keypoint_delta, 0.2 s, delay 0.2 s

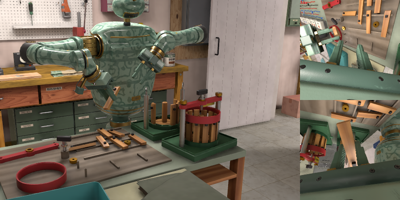R -158 340 1286, 44 79 43, -83 17 53, 24. L -47 278 1371, -56 73 -39, 77 64 10, 32. Base. Camera 570, 0 26 96, 100 -1 0

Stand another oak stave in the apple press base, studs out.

R530492515489495519534481501 L484498491474491510502481472 B500500500
